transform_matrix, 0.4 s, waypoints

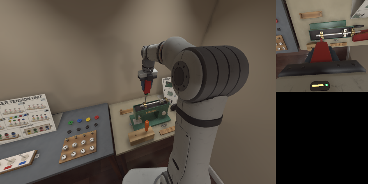R 540 68 389, 1 0 -100, 28 -96 0, 42. Base. Camera 10 147 767, 79 -3 -62, -4 -100 0
matrix: 0.961 0.278 0.009 0.540 0.278 -0.961 0.003 0.068 0.010 0.000 -1.000 0.389; gripper: 0.042
base: 0.000 0.000 0.000

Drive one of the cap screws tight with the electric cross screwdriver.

matrix: 0.958 0.287 0.000 0.540 0.287 -0.958 0.003 0.067 0.001 -0.003 -1.000 0.376; gripper: 0.030
